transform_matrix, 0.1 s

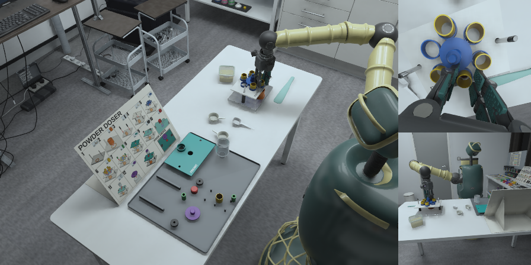R 618 -451 114, 1 0 -100, -56 -83 0, 32. Base. Camera 160 798 1185, 37 -55 -75, -84 -55 -1
matrix: 0.828 -0.560 0.008 0.618 -0.560 -0.828 -0.002 -0.451 0.008 -0.003 -1.000 0.114; gripper: 0.032
base: 0.000 0.000 0.000

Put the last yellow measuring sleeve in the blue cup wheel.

matrix: 0.828 -0.561 0.008 0.619 -0.561 -0.828 -0.003 -0.450 0.008 -0.002 -1.000 0.120; gripper: 0.040
